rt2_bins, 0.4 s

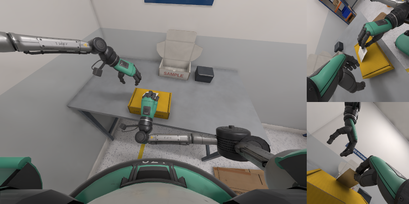R 448 20 990, 90 -19 -40, 40 -4 92, 0, tips 15 43 123, 20 53 125, 5 54 124, -12 49 120, -28 52 109. L 510 128 1033, 20 9 -98, 1 100 10, 52, tips 15 -13 124, 21 -80 125, 4 -80 125, -13 -81 121, -28 -83 109. Base. Head 0 52. Camera 86 0 1417, 60 0 -80, 0 -100 0

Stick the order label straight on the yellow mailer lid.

0 119 130 107 128 127 128 255 128 128 128 128 128 128 128 128 128 128 128 128 128 128 128 128 128 128 128 128 128 118 128 128 128 128 128 128 128 128 128 128 128 128 128 128 128 128 128 128 128 128
